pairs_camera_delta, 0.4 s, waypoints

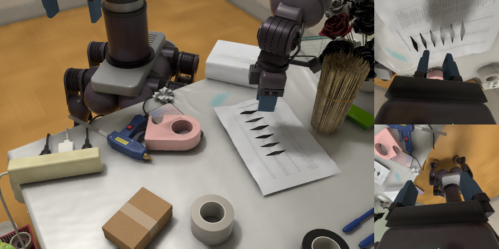R -253 -252 807, 0 74 68, -97 -15 16, 94. L 190 -57 871, -1 74 67, -7 67 -74, 32. Camera 658, 0 -74 -68

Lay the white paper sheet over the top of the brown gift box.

R: position x=+0 y=-1 z=+0 | L: position x=+15 y=+66 z=+14 rotation rx=+0.0 ry=-17.2 rz=-15.6
